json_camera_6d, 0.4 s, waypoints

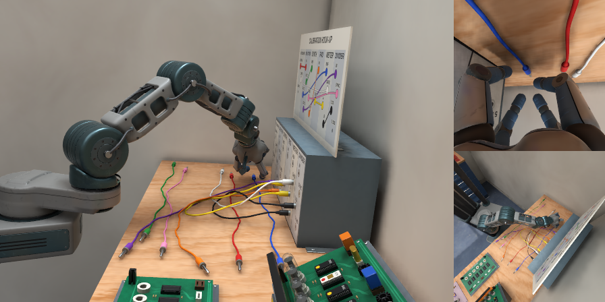R 89 45 1498, 15 49 86, -54 -69 48, 60, tips 0 -56 157, 24 0 158, 0 23 157, -23 0 157. Base. Camera 447, 6 -97 -23
{"arm": {"position": [0.089, 0.045, 1.498], "rotation": [-0.830, 0.535, -0.157, -0.537, -0.691, 0.483], "gripper": 0.060, "thumb": [0.000, -0.056, 0.157], "index": [0.024, 0.000, 0.158], "middle": [0.000, 0.023, 0.157], "ring": [-0.023, 0.000, 0.157]}, "base": [0.000, 0.000, 0.000]}

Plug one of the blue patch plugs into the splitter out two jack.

{"arm": {"position": [0.090, 0.046, 1.497], "rotation": [-0.830, 0.535, -0.159, -0.539, -0.693, 0.479], "gripper": 0.042, "thumb": [0.000, -0.037, 0.159], "index": [0.024, 0.000, 0.158], "middle": [0.000, 0.023, 0.157], "ring": [-0.023, 0.000, 0.157]}, "base": [0.000, 0.000, 0.000]}
